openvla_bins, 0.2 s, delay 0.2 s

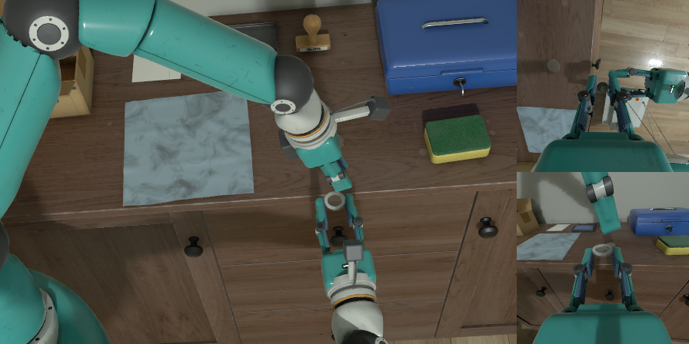R 116 54 1163, -11 -83 55, 99 -14 -1, 30. L 118 2 1132, 37 47 80, 12 83 -54, 20. Camera 1080, -9 -54 -84

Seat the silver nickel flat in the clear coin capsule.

128 128 128 128 128 128 56 128 131 130 128 128 128 46
